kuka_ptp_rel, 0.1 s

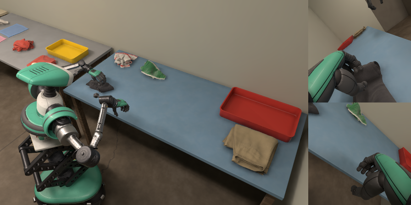R joints 85 85 -43 134 91 -76 25, 447 -230 168, -1 0 -100, 90 43 0, 40, tips 15 19 124, 21 74 125, 4 75 126, -12 75 122, -28 77 109. L joints 10 69 7 109 125 -57 -63, 498 261 48, 20 -43 -88, -39 79 -47, 31, tips 15 -24 124, 21 -69 125, 4 -70 125, -12 -70 121, -27 -71 109. Torso joints 126. Base. Camera 78 -1316 1296, 37 63 -68, 85 -53 -3

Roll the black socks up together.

R: GRIP(40.5)
L: PTP_REL {A1 -0.10, A2 1.38, A3 0.05, A4 0.20, A5 -0.58, A6 -0.25, A7 1.06}
L: GRIP(30.9)
